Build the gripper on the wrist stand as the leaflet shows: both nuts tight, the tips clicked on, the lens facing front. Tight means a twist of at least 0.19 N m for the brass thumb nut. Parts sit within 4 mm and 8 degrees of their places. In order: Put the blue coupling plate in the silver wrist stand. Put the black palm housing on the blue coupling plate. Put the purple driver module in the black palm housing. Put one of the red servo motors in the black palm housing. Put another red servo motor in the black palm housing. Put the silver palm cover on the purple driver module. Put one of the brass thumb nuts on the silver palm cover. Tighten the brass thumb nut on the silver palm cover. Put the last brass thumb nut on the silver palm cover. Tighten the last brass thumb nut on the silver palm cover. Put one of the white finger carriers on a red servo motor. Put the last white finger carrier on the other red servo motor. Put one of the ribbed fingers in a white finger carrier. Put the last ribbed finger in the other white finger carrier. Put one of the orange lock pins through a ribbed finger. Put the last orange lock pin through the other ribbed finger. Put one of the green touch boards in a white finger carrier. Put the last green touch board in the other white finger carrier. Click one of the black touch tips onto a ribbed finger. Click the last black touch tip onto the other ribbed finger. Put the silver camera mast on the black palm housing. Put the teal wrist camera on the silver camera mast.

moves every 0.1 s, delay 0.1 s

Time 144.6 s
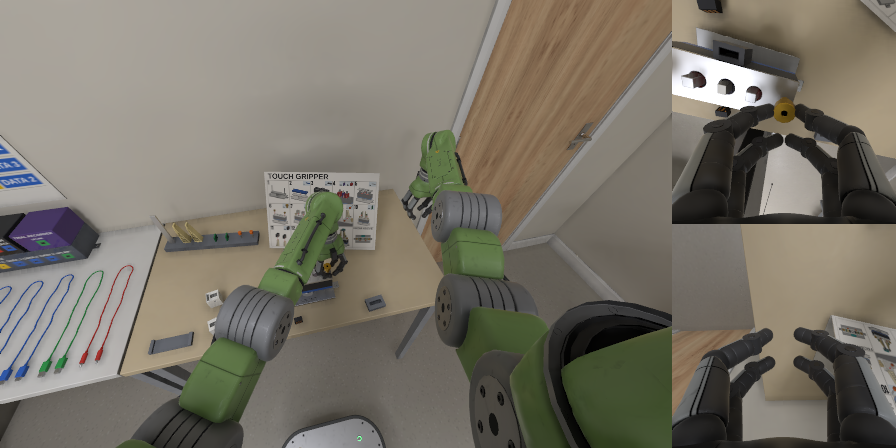C548 R572655404500600501402501479022t518481646i518519647m482519646r482481646e560583327 L497671356504600492590500544017t519516646i518483646m482495641r482507642e470601287

L495499498501529500500t499481492i500526488m500514493r500486493
L493498498501542500500t499483493i500524490m500512495r500488495
L492498499500551500500i500523490m500511495r500489495
L492499500500555500500t500485494i500521491m500509496r500490496
L492499501500556500500t500486495i500519493m500508497r500492497
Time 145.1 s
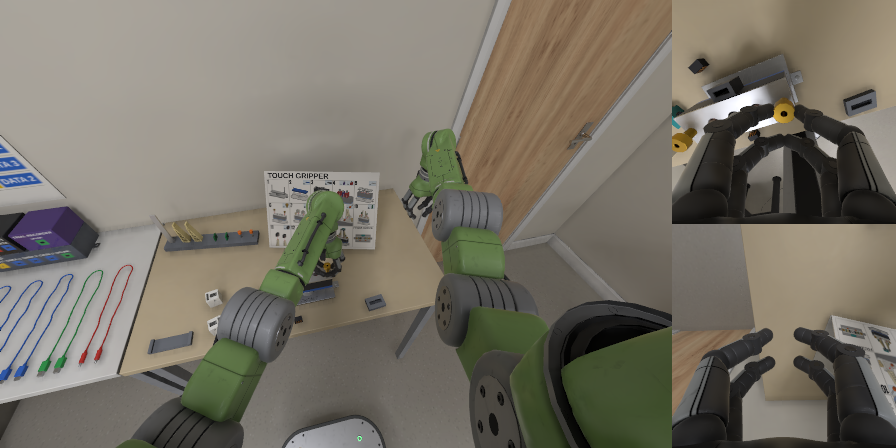C548 R572654404500600501402501479022t518481646i518519647m482519646r482481646e560582327 L494670355498600491597500475017t518516646i518483646m482495642r482506642e471603287

L493499503500555500500t500487495i500518493m500506497r500494497
L494499504500555500500t500488496i500516494m500505498r500495498
L495499505500556500500t500489496i500514495m500503499r500497499
L497499506501556500500t500490496i500513495m500502499r500498499
L498499506501555500500t500491497i500511496m500501500r500499500
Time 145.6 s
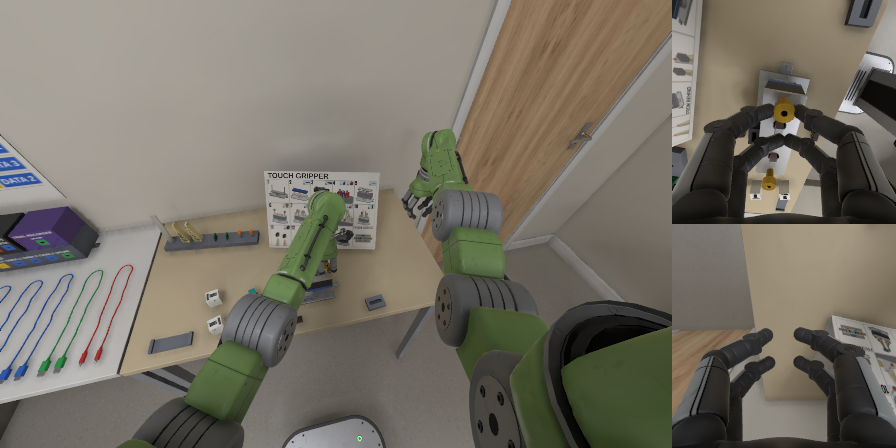C548 R572654404500600501402501479022t518481646i518519647m482519646r482481646e560582327 L491670358492600497527500404018t518517646i518483646m482494643r482507643e471607287

L500499506500555500500t500492497i500510497m500501500
L502499506500555500500m500499500r500500501
L503499505500555500500i499509497
L504499504500556500500t500493497i499508497m500499500r500501500
L505500503500556500500t500493498
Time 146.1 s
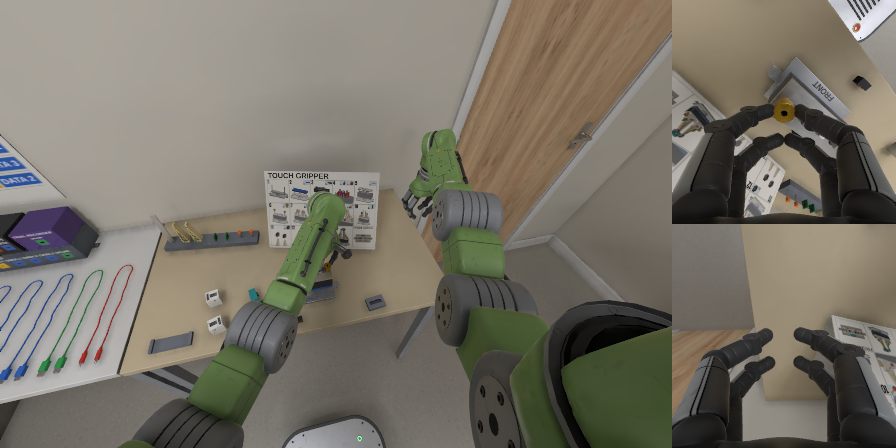C548 R572654404500600501402501479022t518481646i518519647m482519646r482481646e560582327 L492670362494600506431500428018t518517646i518482646m482493643r482508644e471612286

L506500502500555500500
L507499500500555500500t500492497i499509497m500501500r500500499
L507499499500556500500i499509497
L507499497500556499500i499509497
L507499495500555499500i499510497r500499500
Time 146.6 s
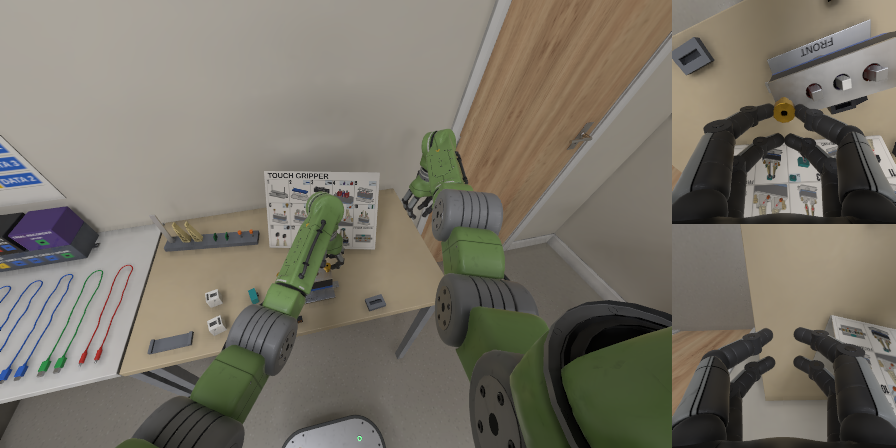C548 R572654404500600501402501479022t518481646i518519647m482519646r482481646e560582327 L497670364502600508403500524018t519517647i518482646m482493643r482509643e470615285

L506499494501555500500t500491497i499510497m500501500r500498500
L505499493501555500500i499511497
L503499492500556500500i499510497
L502500491500556500500t500492497i499509497r500499500
L500500491500555500500t500493497i499508497m500499500r500501500
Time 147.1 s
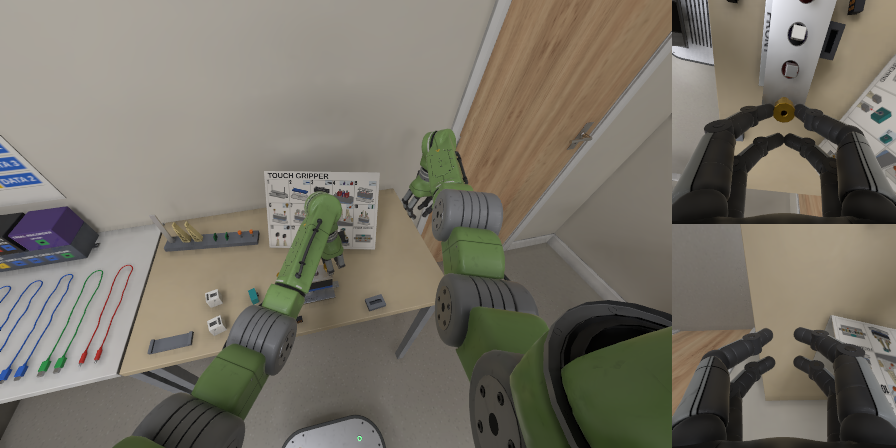C548 R572654404500600501402501479022t518481646i518519647m482519646r482481646e560582327 L500670361508600503472500596018t519517647i518482647m482493643r482508643e470617286

L499499491500555500500t500494498i499507498r500502501
L497499491500555500500i499507498m500498501
L495499491500555500500t500493498i499509497m500499500r500501500
L495499493500552500500i499509497
L495500494500543500500t500493498i499508498
